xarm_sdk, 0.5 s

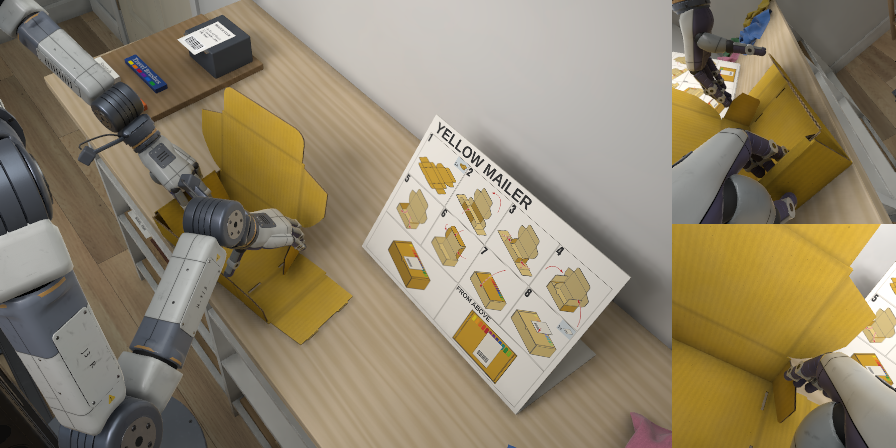R 412 -130 947, -4 13 -99, 100 6 -3, 96, tips 12 -27 116, 21 105 125, 5 105 126, -13 106 122, -28 102 103. L 371 96 901, 19 -5 -98, -17 98 -8, 34, tips 14 -43 122, 28 -93 128, 3 -89 125, -13 -93 122, -18 -32 69. Base. Camera 72 -798 1907, 38 51 -77, 80 -60 0
right.set_servo_cartesian([412.1, -129.7, 947.2, -178.1, -7.8, 93.3])
right.set_gripper_position(850)
right.move_thumb(12.0, -26.6, 116.5)
right.move_index(20.9, 104.7, 124.6)
right.move_middle(4.5, 105.2, 125.6)
right.move_ring(-12.6, 105.9, 121.7)
right.move_little(-27.6, 102.2, 103.4)
left.set_servo_cartesian([370.7, 96.3, 901.1, -175.4, 10.3, -169.6])
left.set_gripper_position(298)
left.move_thumb(14.4, -42.5, 121.8)
left.move_index(28.1, -93.4, 127.8)
left.move_middle(3.0, -88.9, 125.4)
left.move_ring(-12.9, -92.5, 121.7)
left.move_little(-17.8, -32.3, 68.5)
base.move(0.0, 0.0, 0.0)

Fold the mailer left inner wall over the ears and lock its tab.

right.set_servo_cartesian([403.2, -131.1, 932.6, -182.9, -8.0, 94.4])
right.move_thumb(12.1, -27.0, 116.5)
right.move_index(20.8, 104.7, 124.8)
right.move_middle(1.0, 101.7, 126.0)
right.move_ring(-12.4, 105.1, 122.0)
right.move_little(-27.8, 103.9, 103.3)
left.set_servo_cartesian([371.4, 96.4, 901.0, -175.5, 10.3, -169.6])
left.set_gripper_position(164)
left.move_thumb(15.3, -47.4, 119.4)
left.move_index(27.6, -90.0, 128.6)
left.move_middle(3.1, -86.2, 125.2)
left.move_ring(-12.8, -92.7, 121.7)
left.move_little(-17.9, -32.2, 68.4)
base.move(0.0, 0.1, 0.0)
